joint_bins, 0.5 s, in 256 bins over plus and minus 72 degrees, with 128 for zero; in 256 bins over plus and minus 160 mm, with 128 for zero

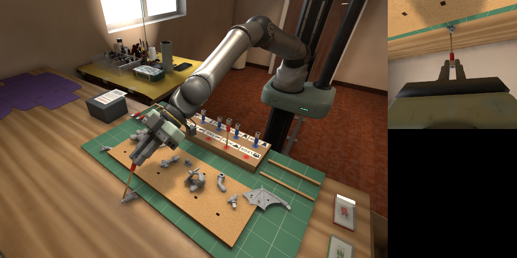R joints 19 61 21 51 -60 19 47, 906 -176 126, 80 -24 -55, 28 96 0, 13. Torso joints 449. Base. Camera 1122 138 491, -66 -44 -61, -56 83 0

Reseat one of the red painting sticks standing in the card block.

136 114 142 147 136 134 112 1 128 128 128 128
